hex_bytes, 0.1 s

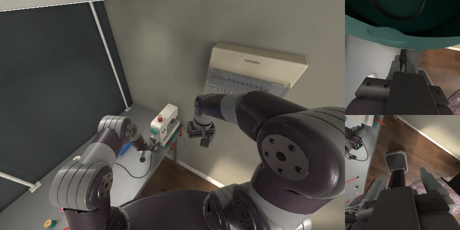R 110 497 307, 0 100 0, 99 0 13, 94. L -114 778 446, 25 87 42, 86 0 -51, 19. Base. Camera 825, 0 72 69, 100 0 0

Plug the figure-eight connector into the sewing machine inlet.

7FC7FF7FF8008008000008277FD816800800800FFF800800800
